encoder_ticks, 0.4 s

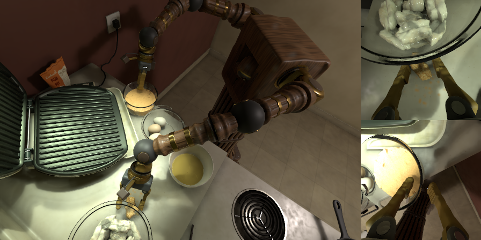R joints 103 11 67 65 112 59 -130, 604 -21 973, 17 25 -95, 0 -97 -26, 34. L joints 104 21 21 45 -71 -51 91, 674 473 931, 28 52 -81, 92 -39 6, 52. Torso joints 410. Camera 647 575 1595, -25 -51 -82, -97 19 18
3218,2177,2806,2792,3323,2717,564,34,3228,2290,2291,2559,1240,1473,3081,52,410

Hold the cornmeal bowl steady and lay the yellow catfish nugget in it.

3215,2176,2808,2785,3326,2719,558,0,3215,2290,2298,2537,1247,1472,3062,22,410
